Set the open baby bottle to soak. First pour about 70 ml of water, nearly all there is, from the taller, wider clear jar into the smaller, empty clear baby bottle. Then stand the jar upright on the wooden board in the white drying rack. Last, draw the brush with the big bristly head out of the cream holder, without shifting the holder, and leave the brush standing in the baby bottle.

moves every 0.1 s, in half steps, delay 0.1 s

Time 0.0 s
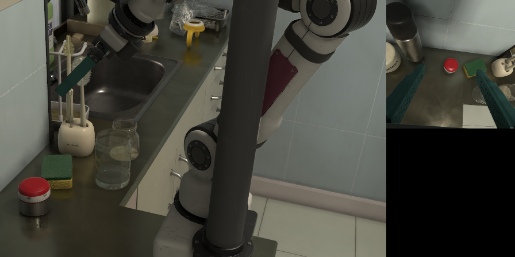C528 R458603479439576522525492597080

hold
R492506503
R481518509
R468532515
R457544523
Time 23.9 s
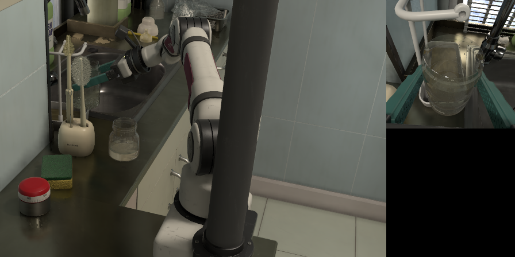C528 R442653587413547515517500598075

hold
hold
hold
hold
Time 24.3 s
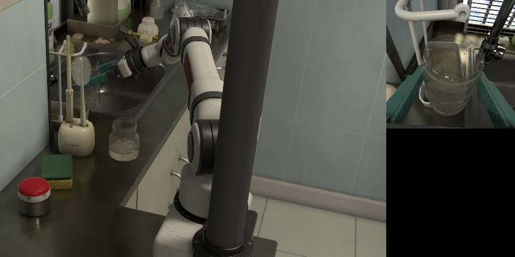C528 R442653587413547515517500598075

hold
hold
hold
hold
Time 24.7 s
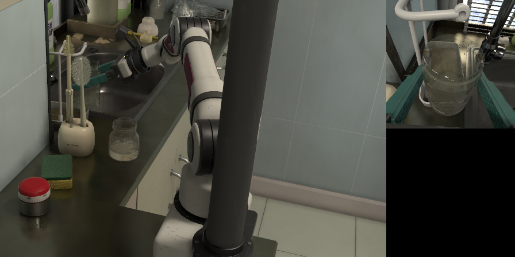C528 R442653587413547515517500598075

R492502501
R482504501
R472508503
R466510504
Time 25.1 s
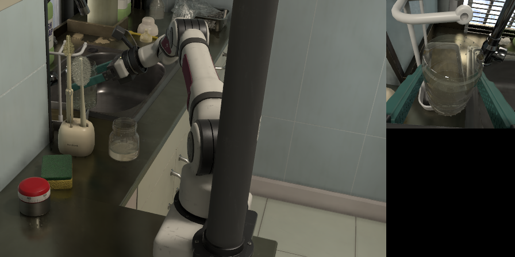C528 R440653587413547515517500599075

R468514503
R476520502500502500500
R486522502
R494524501
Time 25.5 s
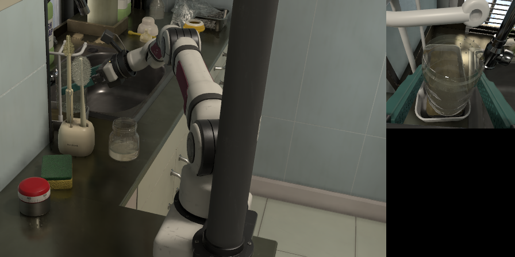C528 R433657588413547516518500598075

R498524500
R500522500
R500516500
R500510500500500500505
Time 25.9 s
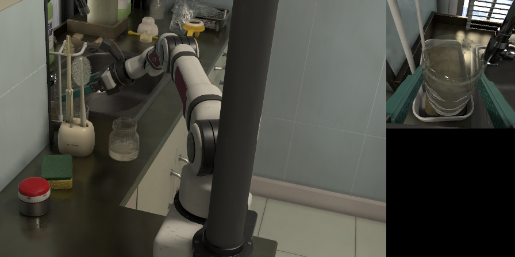C528 R433662588413547516518500598075

R500504502
hold
hold
hold
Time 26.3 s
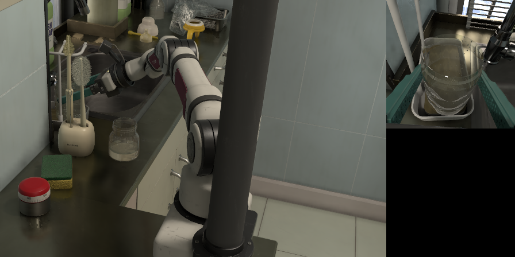C528 R433663588413547516518500598080

hold
hold
hold
hold
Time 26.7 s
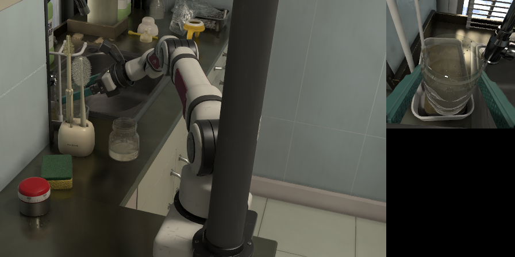C528 R433663588413547516518500598080

hold
hold
hold
hold
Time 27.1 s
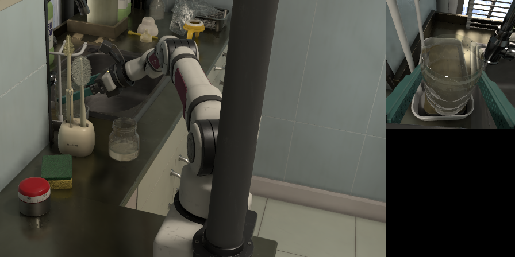C528 R433663588413547516518500598080

R506498499
R512494496
R519488495
R529484493
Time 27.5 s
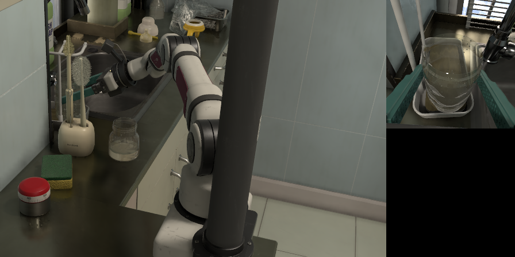C528 R436662587413547516518500598080

R538478488502498498500
R543474479501496496500
R547470464501490492500
R548466449502486488460
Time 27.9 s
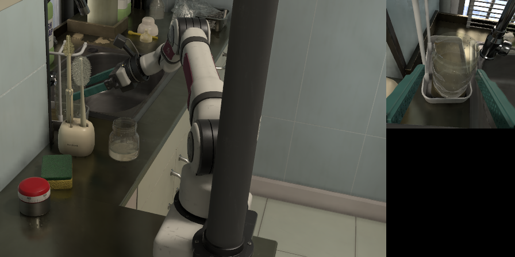C528 R443657584414548515516499599080

R544462434503484483460
R540460424505480481460
R535460417505478479460
R531460416504476477470
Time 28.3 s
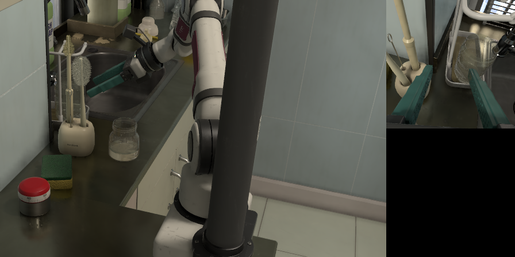C528 R453648569419558507504493600048

R525462421505478479500
R521466430503480483500
R515474445502484488500
R510482462500488490500
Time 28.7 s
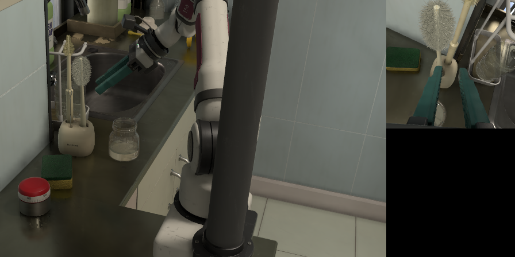C528 R458640553427569500489489599025

R505490479
hold
hold
hold
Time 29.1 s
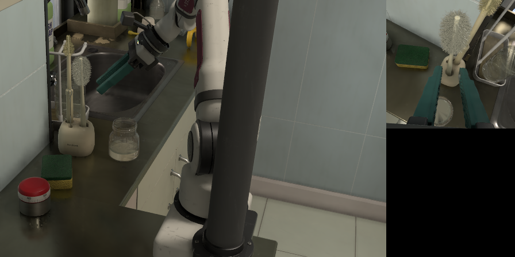C528 R459639549430571497485490598025

hold
hold
hold
hold
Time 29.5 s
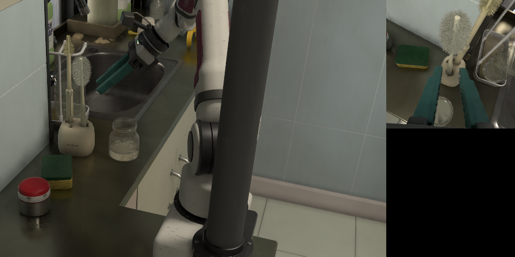C528 R459639549430571497485490598025

hold
hold
hold
hold
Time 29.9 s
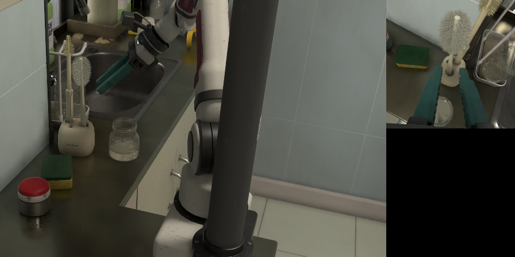C528 R459639550430571497485490598025

hold
hold
hold
hold
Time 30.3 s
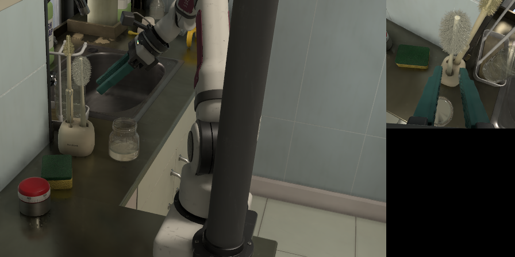C528 R459639550430571497485490598025

hold
hold
hold
hold
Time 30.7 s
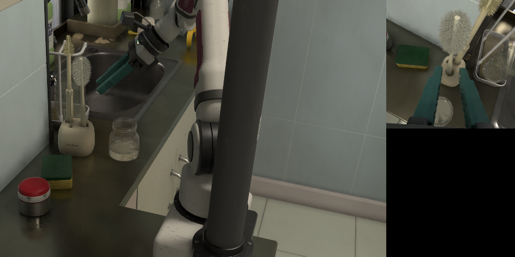C528 R459639550430571497485490598025

hold
hold
hold
hold
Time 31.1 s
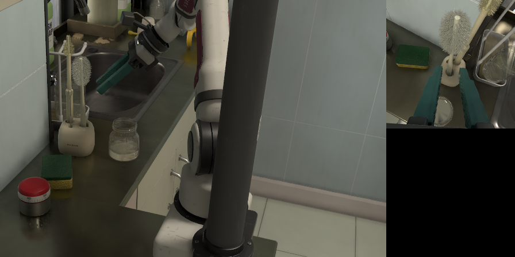C528 R459639550430571497485490598025

hold
hold
hold
hold
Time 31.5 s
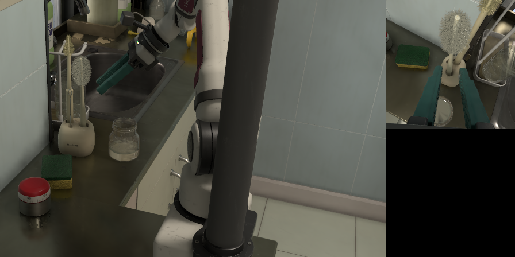C528 R459639550430571497485490598025

hold
hold
hold
hold
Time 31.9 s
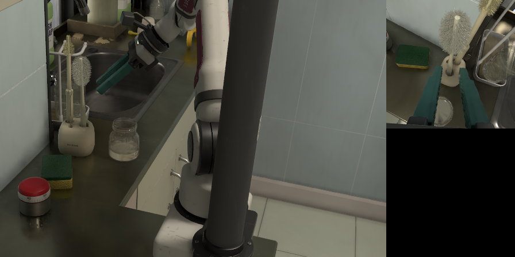C528 R459639550430571497485490598025

hold
hold
hold
hold
